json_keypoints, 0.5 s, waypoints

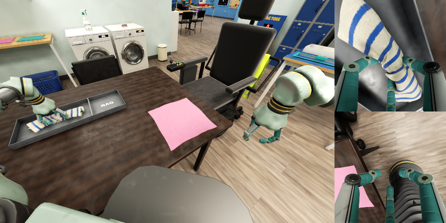R 451 -267 131, 0 0 -100, -100 0 0, 46, tips 0 -31 147, 27 15 146, -27 15 147. L 445 741 25, 14 14 -98, 71 68 19, 62, tips 0 39 146, 33 -19 147, -36 -18 146. Base. Camera 105 18 539, 70 14 -70, 20 -98 0
{"right": {"points": [450.6, -267.5, 251.4, 483.8, -267.3, 131.5, 418.0, -267.5, 131.4], "thumb": [0.0, -31.1, 146.7], "index": [26.6, 15.4, 146.4], "middle": [-26.7, 15.3, 146.6]}, "left": {"points": [428.5, 724.7, 142.8, 474.2, 769.2, 33.1, 416.0, 712.9, 17.1], "thumb": [0.0, 39.0, 146.5], "index": [33.2, -19.0, 146.7], "middle": [-36.2, -18.0, 146.5]}, "base": [0.0, 0.0, 0.000]}

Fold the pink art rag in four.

{"right": {"points": [450.5, -267.7, 251.4, 483.6, -267.5, 131.5, 418.1, -267.7, 131.3], "thumb": [0.0, -31.2, 146.6], "index": [26.7, 15.4, 146.3], "middle": [-26.5, 15.1, 146.5]}, "left": {"points": [429.7, 725.8, 142.8, 479.7, 774.5, 34.2, 413.0, 710.0, 15.9], "thumb": [0.0, 45.1, 146.4], "index": [39.0, -23.0, 146.7], "middle": [-39.8, -23.2, 146.6]}, "base": [0.0, 0.1, 0.000]}
